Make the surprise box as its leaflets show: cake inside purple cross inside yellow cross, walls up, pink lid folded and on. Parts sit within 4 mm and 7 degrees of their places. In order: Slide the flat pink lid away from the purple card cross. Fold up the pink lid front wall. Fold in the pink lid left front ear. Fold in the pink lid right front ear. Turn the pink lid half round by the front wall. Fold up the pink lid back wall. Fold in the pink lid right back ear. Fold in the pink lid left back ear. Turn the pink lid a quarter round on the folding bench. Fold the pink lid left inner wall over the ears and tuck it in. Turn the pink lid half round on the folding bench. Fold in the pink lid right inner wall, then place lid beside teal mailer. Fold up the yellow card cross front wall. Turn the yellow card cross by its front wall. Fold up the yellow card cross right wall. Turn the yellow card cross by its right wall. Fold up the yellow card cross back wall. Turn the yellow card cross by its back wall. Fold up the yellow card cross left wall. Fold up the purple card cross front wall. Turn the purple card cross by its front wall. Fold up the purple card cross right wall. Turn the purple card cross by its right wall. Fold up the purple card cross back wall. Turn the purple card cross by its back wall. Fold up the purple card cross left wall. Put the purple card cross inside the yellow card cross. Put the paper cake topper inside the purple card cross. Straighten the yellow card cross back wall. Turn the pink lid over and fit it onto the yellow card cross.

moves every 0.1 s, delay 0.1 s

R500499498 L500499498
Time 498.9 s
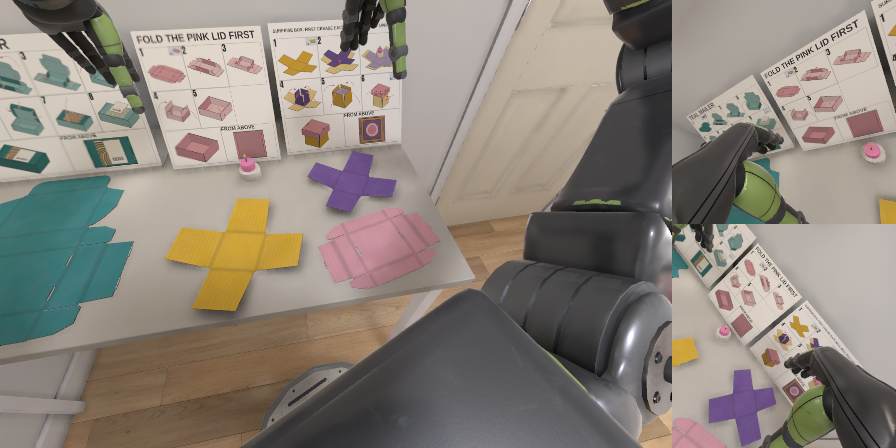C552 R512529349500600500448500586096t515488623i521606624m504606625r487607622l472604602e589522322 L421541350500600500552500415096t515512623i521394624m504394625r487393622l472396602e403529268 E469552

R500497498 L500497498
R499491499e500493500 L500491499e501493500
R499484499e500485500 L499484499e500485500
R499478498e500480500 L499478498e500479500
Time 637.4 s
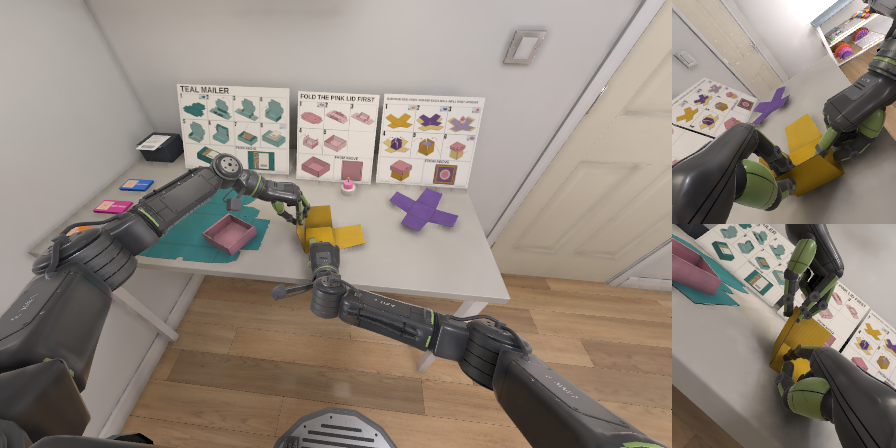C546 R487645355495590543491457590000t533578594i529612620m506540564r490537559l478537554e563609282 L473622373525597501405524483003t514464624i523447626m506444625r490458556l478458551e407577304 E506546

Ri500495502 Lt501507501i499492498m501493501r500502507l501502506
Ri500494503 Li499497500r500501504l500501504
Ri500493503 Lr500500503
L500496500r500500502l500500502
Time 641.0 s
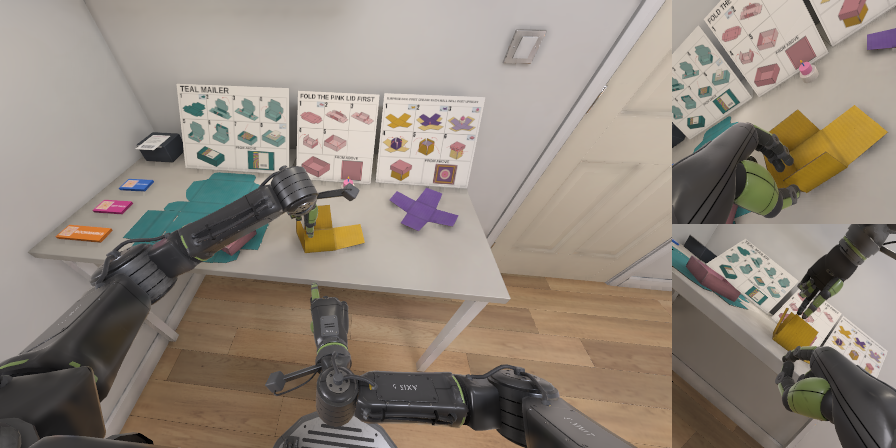C546 R491646319494584554492446584000t533578594i529609622m506540564r490537559l478537554e573619266 L483615360501600496510496401023t515472625i523434626m506434626r490460566l479460559e418587305 E506546

hold
hold
L502502503498500500500
L503506506495499500500
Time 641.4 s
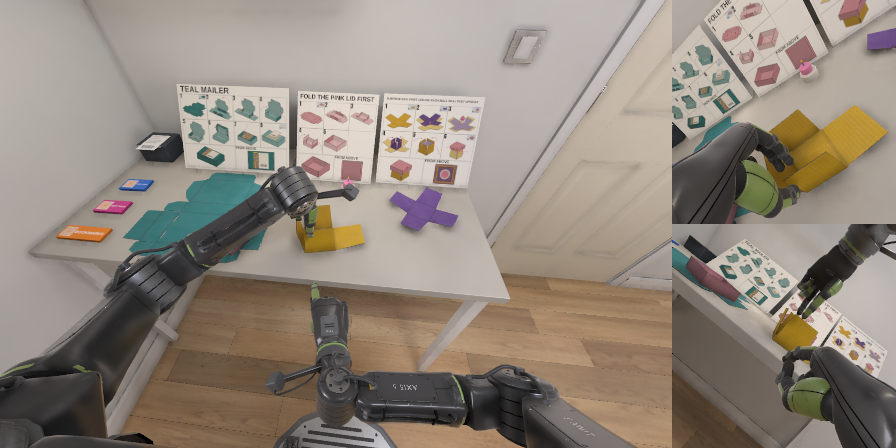C546 R491645319494584554492446584000t533578594i529609622m506540564r490537559l478537554e572619266 L483615360500600496510496401023t515472625i523434626m506434626r490460566l479460559e421592303 E506546

L503512504
R501499499 L501516499t500494500i500506500m500506500
L500511497
L500503498t500494500i500506500m500506500
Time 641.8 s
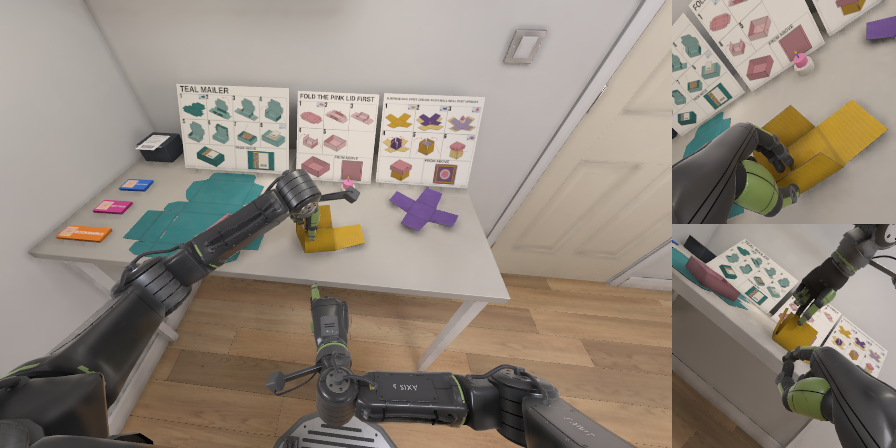C546 R491645319494584554492446584000t533578594i529609622m506540564r490537559l478537554e572619266 L483621361500600492510492401018t515470625i523437626m507437626r490460566l479460559e422593303 E506546

Lt500494500i500506500m500506500
Lt500494500i500506500m500506500
Lt500494500i500507500m500506500
Lt500494499i500507499m500506499
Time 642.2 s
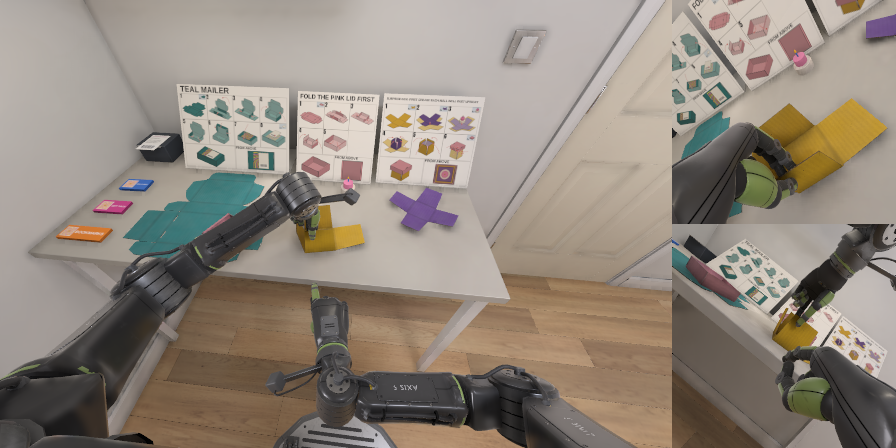C546 R491645319494584554492446584000t533578594i529609622m506540564r490537559l478537554e573619266 L484622361501600492510492401003t515462625i523444626m507445626r490460566l479460559e422594303 E506546

Lt500494499i500504499m500504499
Lt502482493i498508496m499508495r500499498l500500498
Lt504469485i497513494m498514492r500500497
Lt505464480i496517492m498517490r500500497l500500497
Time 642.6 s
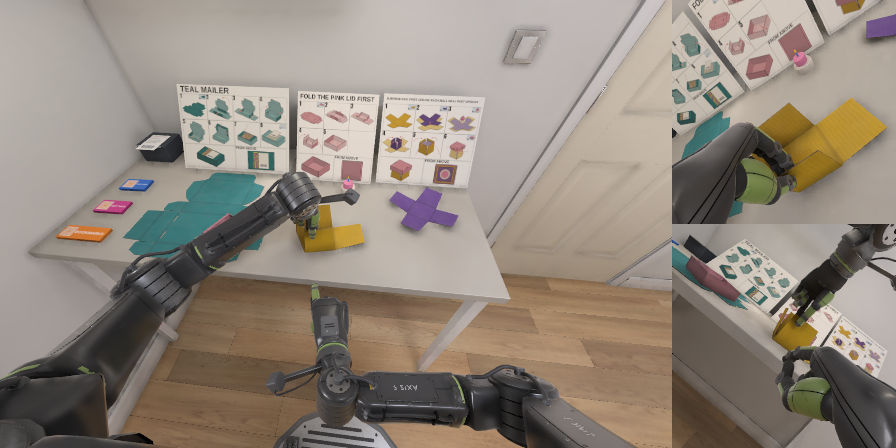C546 R491645319494584554492446584000t533578594i529609622m506540564r490537559l478537554e573619266 L484622361500600492510492401000t515459625i523448625m507448625r490460565l479460558e422594303 E506546

Lt504466481i496517492r500500497
Lt504466481i496518491m496517490r500500497l501499498
Li498520491r500500497l501499498
Li499520490r500500497l500499498
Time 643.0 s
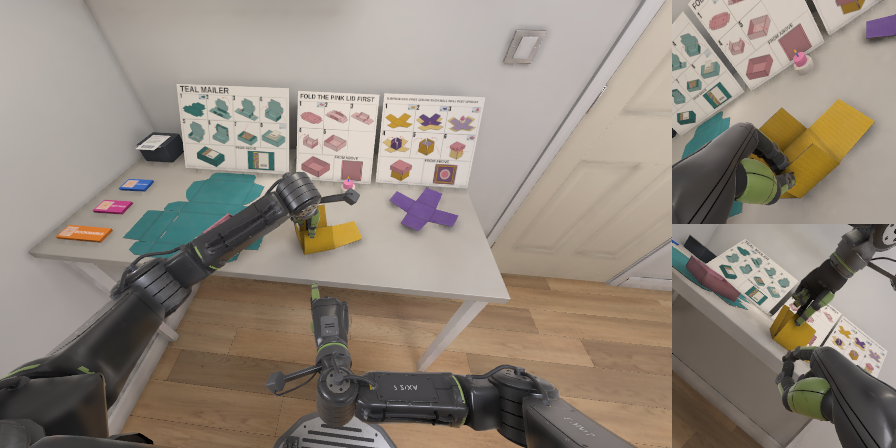C546 R491645319494584554492446584000t533578594i529609622m506540564r490537559l478537554e573619266 L484622361501600492511492401000t515458624i520447625m507449625r490460562l479460556e422594303 E506546

hold
L501498498501500500500i495518491r500499497l500500498
L501498492509500501500
L502497485517500502500i495517492l500499498
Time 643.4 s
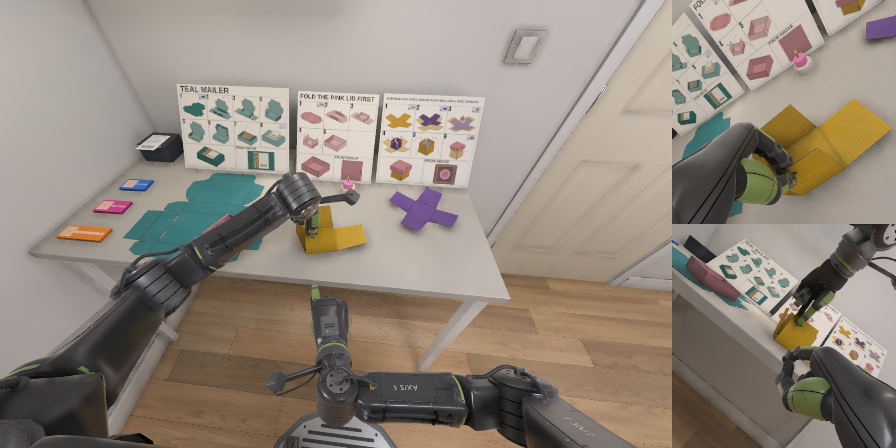C546 R491645319494584554492446584000t533578594i529609622m506540564r490537559l478537554e573619266 L484621361500600494511494401000t516458624i524448625m508448625r490459558l479459553e422594303 E506546

L502497481521500502500r499499498l500499498
R502499499 L501497482520502502500
R514499501500496500500 L495498491512514501500
R525499502500493500500 L488499501504527500500r500498499
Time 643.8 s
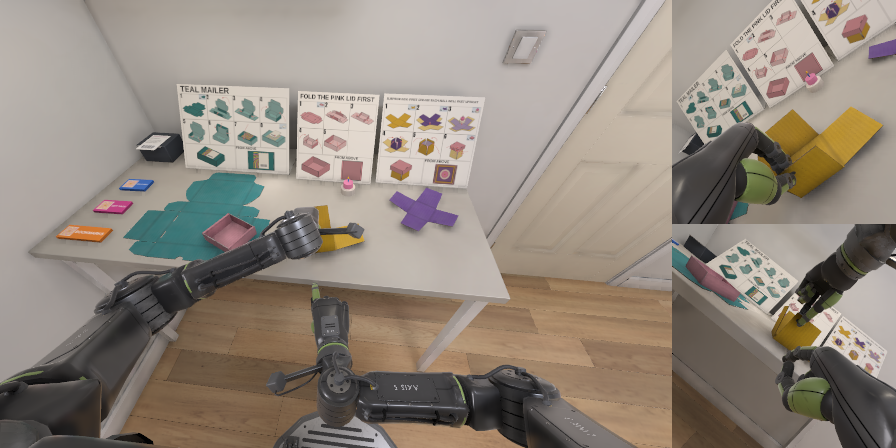C546 R491645319494584554491446583000t533578594i529609622m506540564r490537559l478537554e573619266 L484620355498597523506523403000t516458624i522447626m508448625r490458556l478458551e417598297 E506546

R519499501500494500500 L484499507500533500500e450475484
R507499500 L484499508500534500500e455470486
L485499511500534499500
L487499512499533499500
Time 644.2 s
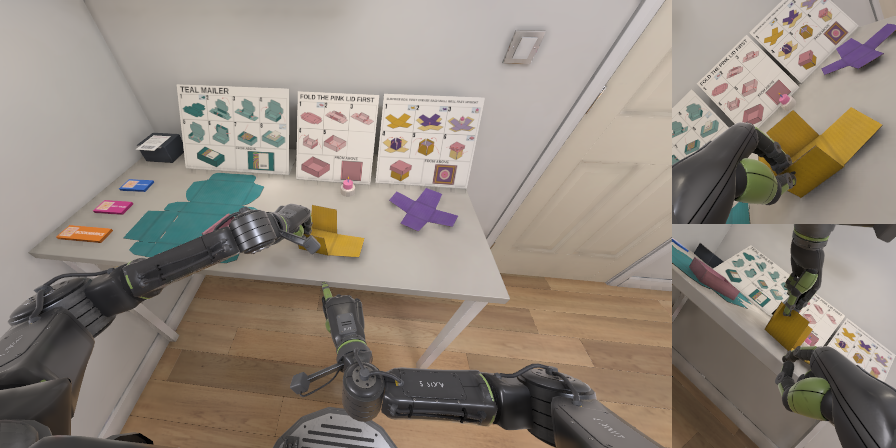C546 R498646320490584553485446583000t533578594i529609622m506540564r490537559l478537554e583615265 L478621358508597522461524411000t516458624i522447626m508448625r490457556l478458551e398590291 E506546

L489497514499531499500
L492497515500528499500
L494497516500526499500
L495497516500526499500
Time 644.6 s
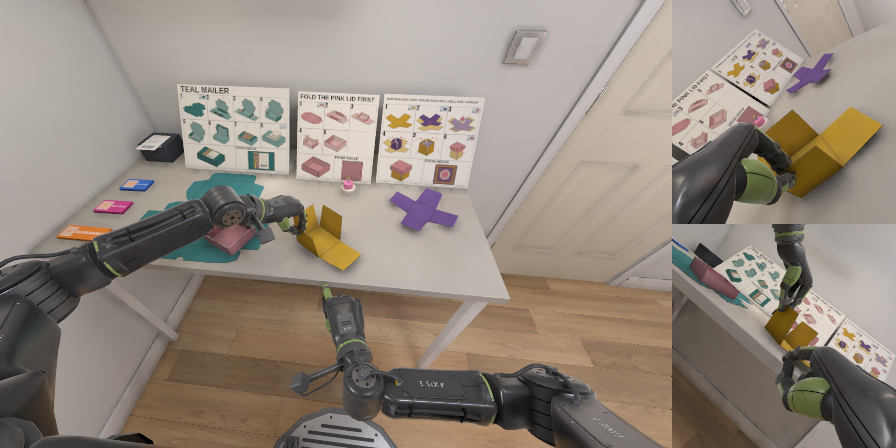C546 R498646320491584553485446583000t533578594i529609622m506540564r490537559l478537554e583615265 L474621364517597515426523436000t516458624i522447626m508448625r490457556l478458551e391579291 E506546

L497497516500527499500
L500498517500530500500
L502498517500530499500t503467482m497518489
L503498513497520498500
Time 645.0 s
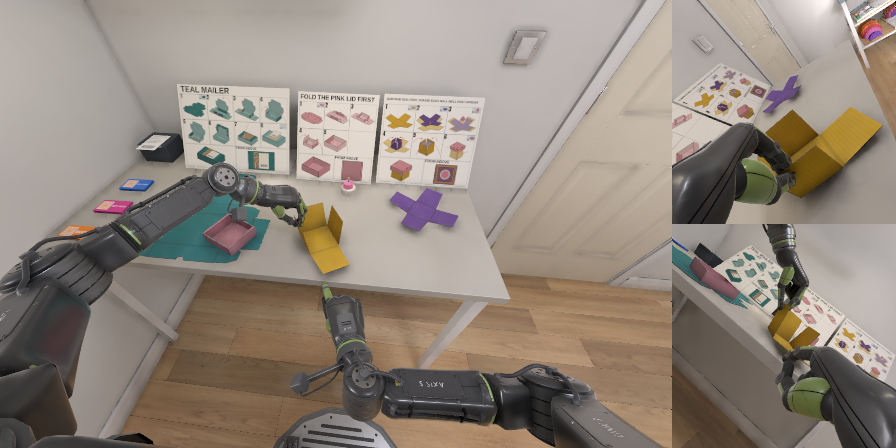C546 R498646320491584553485446583000t533578594i529609622m506540564r490537559l478537554e583615265 L473621371522597506407523472000t516458624i522447626m507448625r490457556l478458551e399579298 E506546

L501499509493507498500
L499500507491501499500
L498500506491500499500
L499499504494499499500
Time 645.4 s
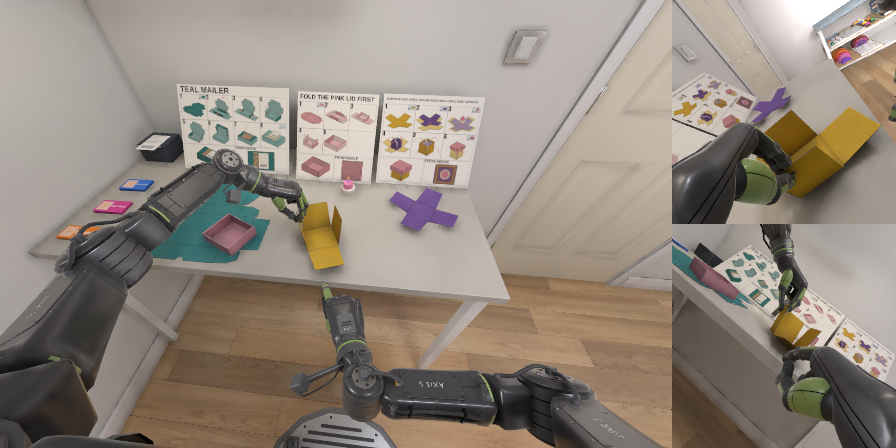C546 R498646319491584553485446583000t533578594i529609622m506540564r490537559l478537554e583615265 L473621375526596493405524481000t515458624i522447626m506448625r490457556l478458551e411578306 E506546

hold
L500499499500500501500
hold
L501499499
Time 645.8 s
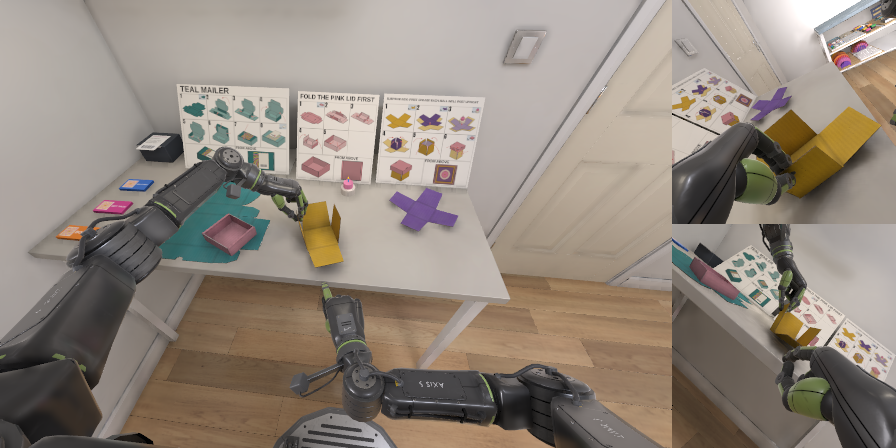C546 R498646319491584553485446583000t533578594i529609622m506540564r490537559l478537554e583615265 L472621376526596489405524480000t515458624i522447626m506448625r490457556l478458551e414577308 E506546

R500499503
R500500521499496500500e503490515
R499500536497492499500e506482524 L501500498501500500500
R500499528497494500500 L503503493508500503500
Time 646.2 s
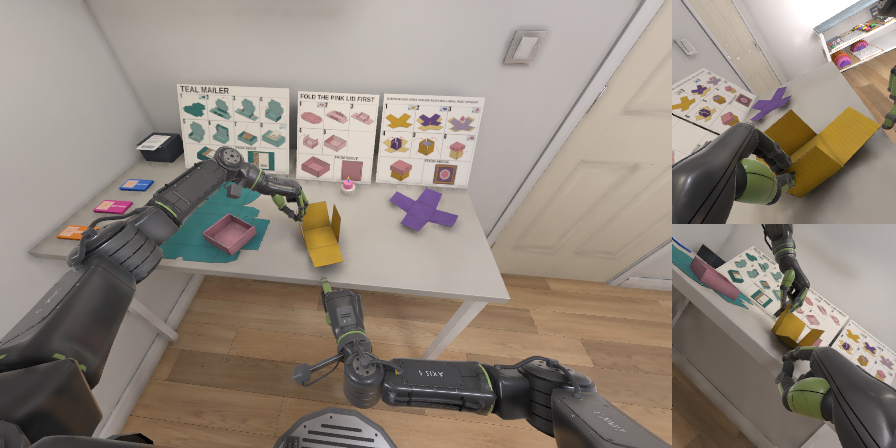C546 R497646326489585552482447583000t533578594i529609622m506540564r490537559l478537554e583613268 L472621376526596490405523480000t515458624i522447626m506448625r490457556l478458551e415577308 E506546

R500497511 L504507487515500505500
R499486505502500500500 L499508486513500499500t502467482m498517489
R497475510504500500500 L493507491507500492500
R495471521e496488517 L494506497503500493500
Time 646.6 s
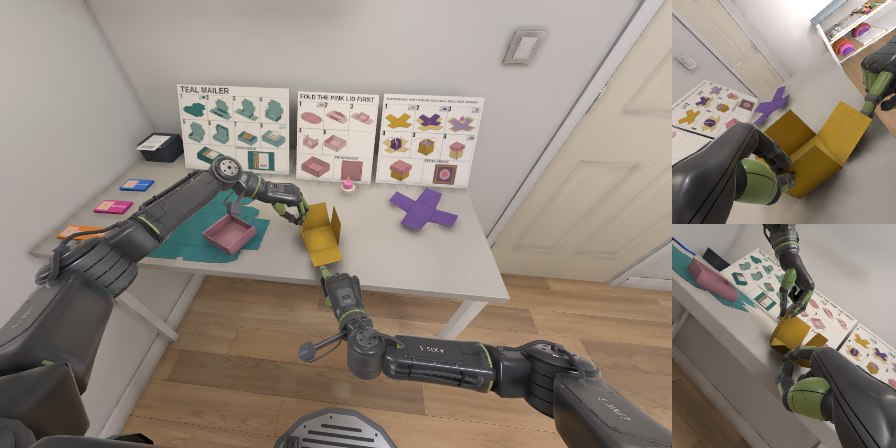C546 R497642332487585551479447582000t533578594i529609622m506540564r490537559l478537554e584610273 L472622373526596506405527483000t515458624i522447626m507448625r490457556l478458551e406580303 E506546

R494474529499500500500e492485522 L498505499501500497500
R493484532497500500500i500501500e489486522
R492494532496500499500
R492503529495500499500
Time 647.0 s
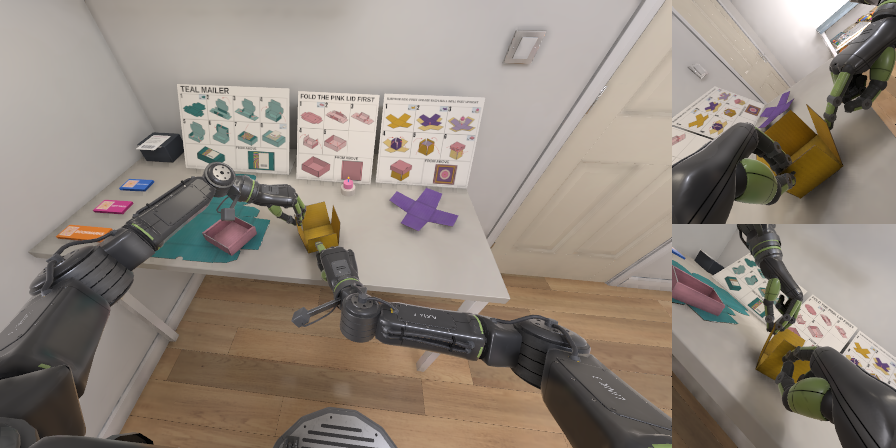C546 R494633345487586550479449583000t533578594i529610622m506540564r490537559l478537554e581604281 L472622373531595508407532484000t515458624i522447626m507448625r490457556l478458551e404582300 E506546

R494509524494500499500i500501499
R497513516494500498500
R498513510495500499500
R499512506
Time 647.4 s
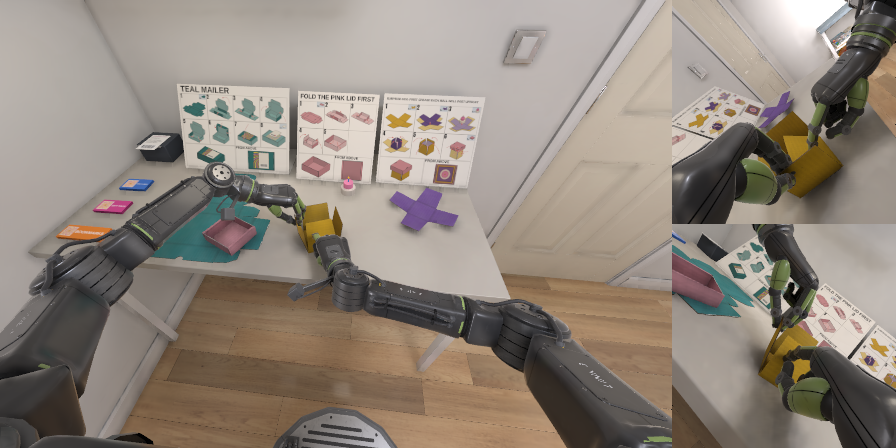C546 R491638354489590542478457587000t533578594i529611621m506540564r490537559l478537554e575601286 L472622373531595507407532484000t515458624i522447626m507448625r490457556l478458551e404582300 E506546

R500512503i500499500
R500512502e497501500
R500511502i500498501 L500504498500500500500
R500507502 L496504497501500494500
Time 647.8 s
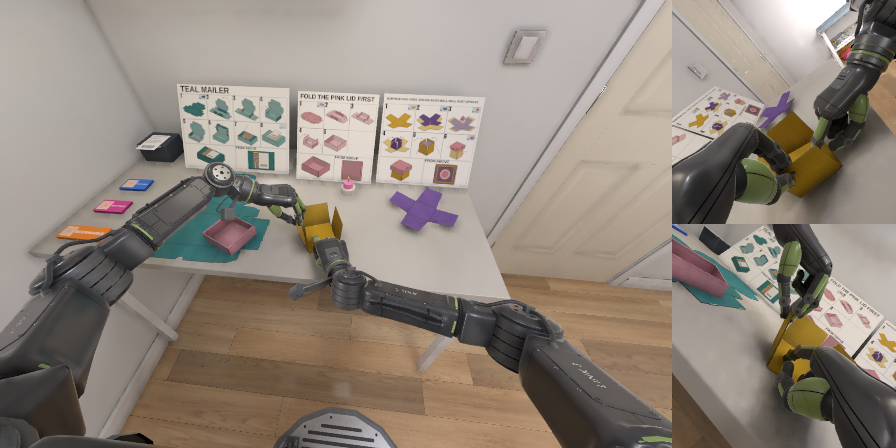C546 R491643356489591541478457588000t533578594i529611620m506540564r490537559l478537554e573602286 L472622373531595508407532484000t515458624i522447626m507448625r490457556l478458551e404582300 E506546

R500505501i500498501 L491505495502500488500
L488504495503500485500
R501503500499500499500 L489503495504501485500t501475488i498514494m498513493
L494502497503500491500t500491497i500505498m499505498
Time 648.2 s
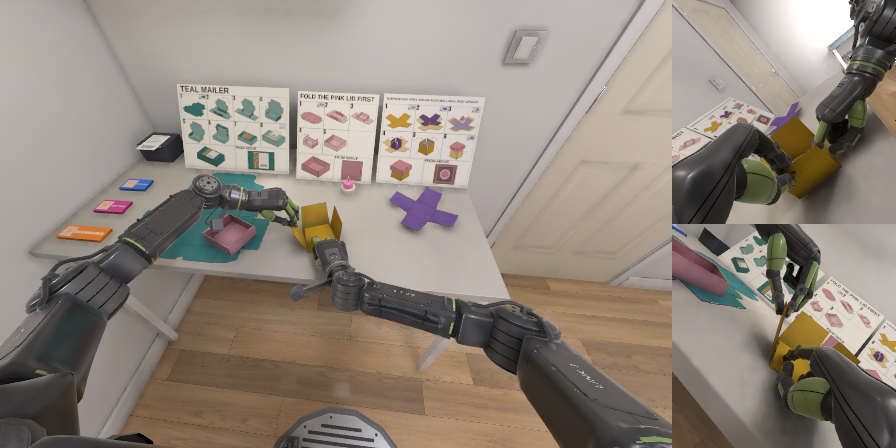C546 R490644356489590542478456587000t533578594i529611620m506540564r490537559l478537554e573603286 L468623372547587511414549485000t515458624i522447626m507449625r490457556l478458551e402587296 E506546

Ri500496502 L499500498501500497500t500501500i500499500m501499500
Lt500503500i499497500m501497500
Ri500495502 Lt500504500i499495500m501495500
R501503499 Lt500513499i500486500m500485499r500502504l500502504
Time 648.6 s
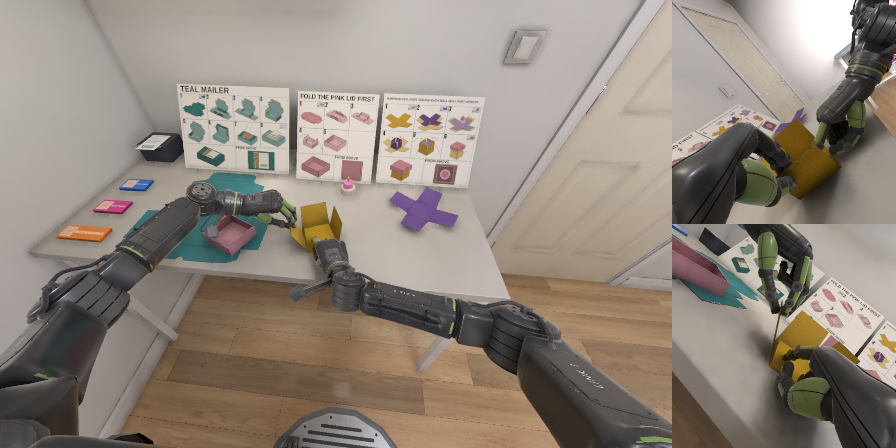C546 R490644356489590542478456587000t533578594i529612621m506540564r490537559l478537554e573603286 L467623371552584513417554486001t515461624i522445626m507446625r490457556l478458551e402590294 E506546

Ri499495502 Li501489500m500488500l500501503
Ri499494502 Lt500508500i501494499m499492500r500502507l501502506
Ri499494503 Lr500500504l500500503
Lr500500502l500500503
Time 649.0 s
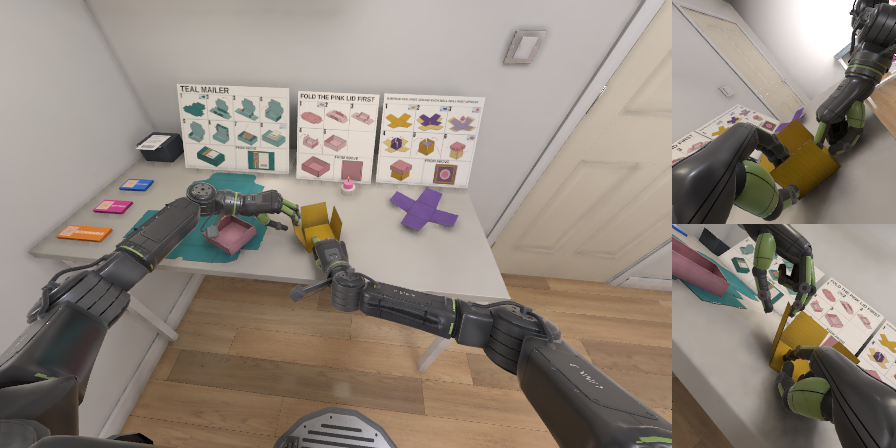C546 R490644356489590542478456587000t533578594i529612621m506540564r490537559l478537554e573603286 L467624371552584512417554486024t515472624i523434625m507434625r490459561l478460556e402590294 E506546

Ri499493503 L499496499r500500502l500500502
L493485497r500500502e491491499
L487476496r500500502
L490481497r500500502l501500501
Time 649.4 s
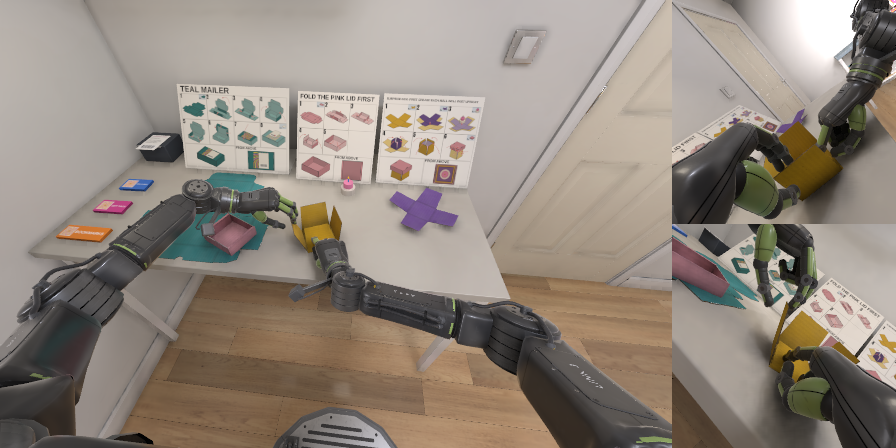C546 R490644356489590543478456587000t533578594i529611621m506540564r490537559l478537554e573603285 L465620371552584513417553486023t515472624i523434625m506434625r490459564l478460558e400589293 E506546

R502501498i499493502
R504492493500500500500 Lr500501501
R505483485502500500500 L501499499
R508481472504500501500i500498500
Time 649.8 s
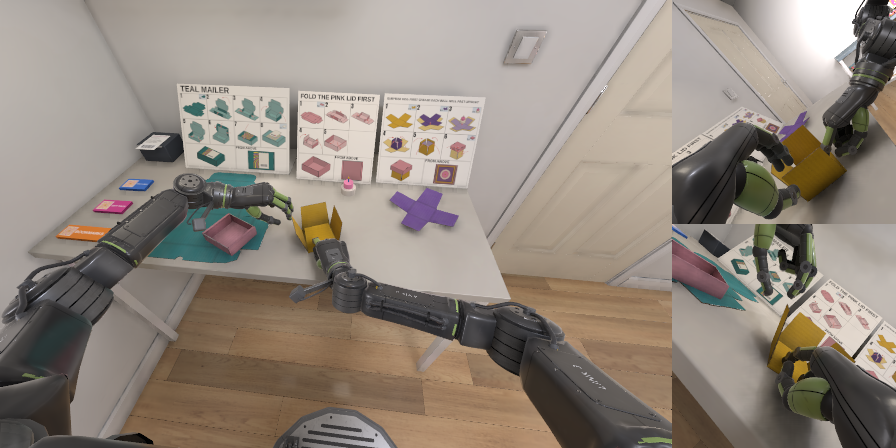C546 R491642354488589543478455587000t533578594i528606623m506540564r490537559l478537554e574603285 L463617370552584512417554486023t515472624i523434625m506434625r490460566l479460559e398586292 E506546

R511487461506500502500i501504499e519508484
R513499454506501501500i501505498e520512478
R513508452505500501500e517515474 L501499499
R511512459503500501500e514513476
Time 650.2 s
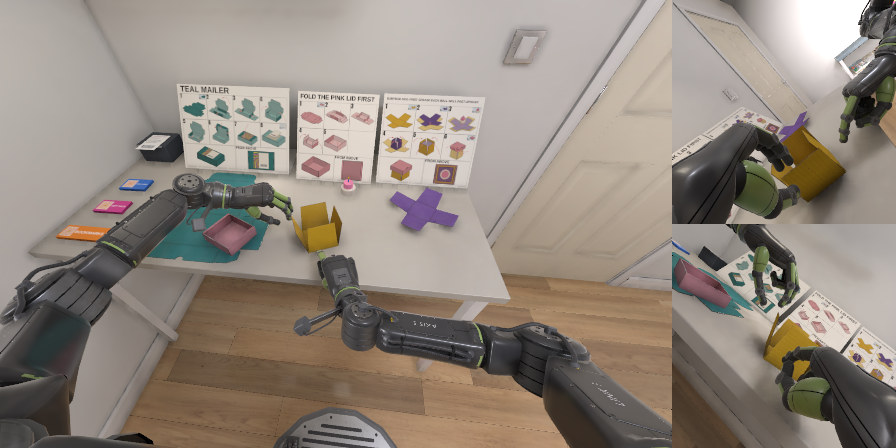C546 R495639338487586550479448583000t533578594i529609622m506540564r490537559l478537554e582606278 L463617370552584512417554486023t515472624i523434625m506434625r490460566l479460559e397586292 E506546

R509511467i500501500e510510480
R508510472501500500500e508508483
R507510474e507507484
R505505484501500501500e504504491
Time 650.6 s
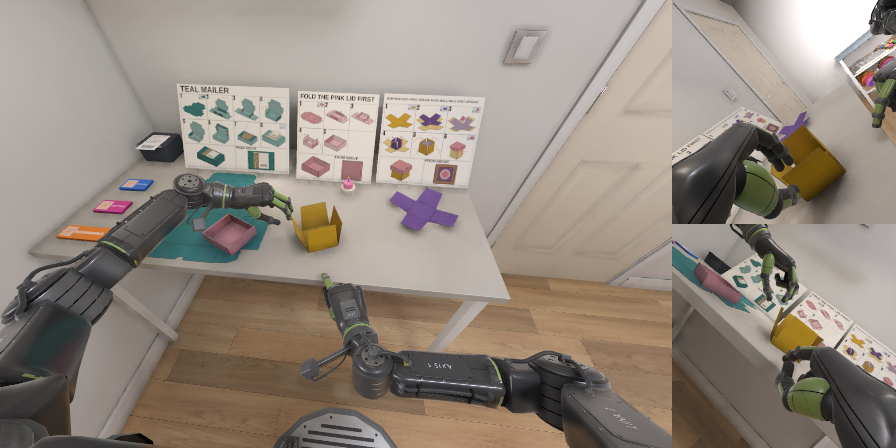C546 R499644324487584552479446581000t533578594i529610621m506540564r490537559l478537554e587611269 L463617370552584512417554486023t515472624i523434625m506434625r490460566l479460559e398586292 E506546

R502501494e501501497
R500500499500500500500
hold
R498498500500503500500 L503498500499499502500
